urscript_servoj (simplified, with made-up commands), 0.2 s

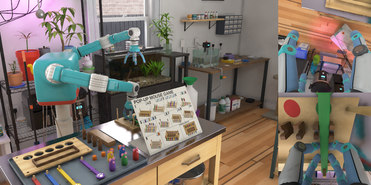R joints 73 57 -84 92 -88 72 60, 473 -260 961, -6 7 -100, -98 18 7, 25, tips 0 -20 123, 18 0 123, 0 18 123, -20 0 123. L joints 107 29 -72 53 -76 105 -42, 542 95 1266, 0 0 -100, 0 -100 0, 126, tips 0 73 123, 73 0 123, 0 -73 123, -73 0 123. Torso joints 552. Base. Camera 351 -1854 1625, 11 95 -29, 99 -12 -2
right: servoj([1.2698, 0.9871, -1.4596, 1.6134, -1.5282, 1.2490, 1.0428])
right: rq_move(205)
right: set_thumb([0.000, -0.020, 0.123])
right: set_index([0.018, 0.000, 0.123])
right: set_middle([0.000, 0.018, 0.123])
right: set_ring([-0.020, 0.000, 0.123])
left: servoj([1.8730, 0.5128, -1.2609, 0.9206, -1.3292, 1.8260, -0.7345])
left: rq_move(0)
left: set_thumb([0.000, 0.073, 0.123])
left: set_index([0.073, 0.000, 0.123])
left: set_middle([0.000, -0.073, 0.123])
left: set_ring([-0.073, 0.000, 0.123])
set_torso([0.552])
set_base([0.000, 0.000, 0.0000])

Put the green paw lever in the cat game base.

right: servoj([1.3108, 1.0203, -1.4356, 1.6450, -1.4927, 1.2962, 1.0489])
right: rq_move(178)
right: set_thumb([0.000, -0.028, 0.123])
right: set_index([0.027, 0.000, 0.123])
right: set_middle([0.000, 0.028, 0.123])
right: set_ring([-0.028, 0.000, 0.123])
left: servoj([1.8729, 0.5144, -1.2605, 0.9238, -1.3289, 1.8259, -0.7328])
set_base([0.000, 0.000, -0.0003])
